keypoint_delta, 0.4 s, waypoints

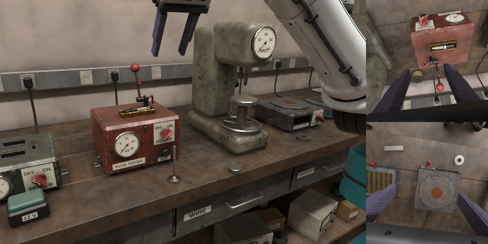R 604 55 1110, 0 100 0, -87 0 -49, 128. L -36 69 722, -24 87 44, -87 0 -49, 70. Camera 1332, 1 36 93, 100 -3 0

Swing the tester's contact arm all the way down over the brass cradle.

R500500500 L412564590475463544475463544
